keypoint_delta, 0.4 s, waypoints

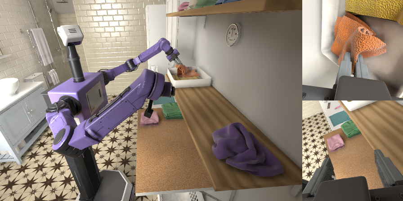R 36 271 580, 22 50 84, 97 0 -25, 80. L 222 338 1235, 64 77 4, -76 64 -5, 10. Base. Camera 1647, -2 47 88, 100 3 0

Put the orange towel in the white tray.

R500500500500500499500500500 L496511500459520497458534497 B500500500
